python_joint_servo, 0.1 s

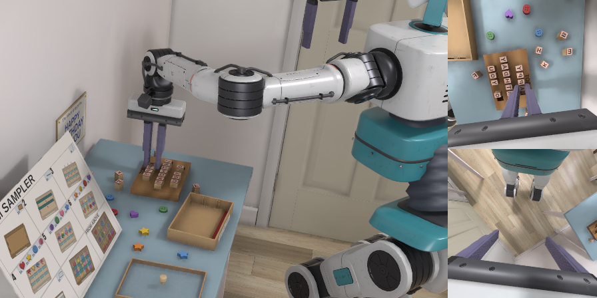R joints 123 9 -89 88 -57 97 -99, 372 20 294, 0 0 -100, 0 100 0, 128. L joints 46 91 -54 95 90 -81 -39, 365 547 37, 0 0 -100, 69 72 0, 16. Torso joints 207. Base. Camera -838 1317 817, 69 -57 -45, -58 -80 12
right.servo_j([2.151, 0.158, -1.560, 1.534, -0.998, 1.685, -1.728])
right.gripper.move(0.128)
left.servo_j([0.799, 1.586, -0.942, 1.665, 1.569, -1.422, -0.680])
left.gripper.move(0.016)
torso.move(0.207)
base.move(0.000, 0.000, 0.000)

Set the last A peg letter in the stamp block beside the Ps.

right.servo_j([2.152, 0.159, -1.560, 1.535, -0.999, 1.685, -1.728])
left.servo_j([0.798, 1.584, -0.944, 1.660, 1.571, -1.421, -0.684])
left.gripper.move(0.031)
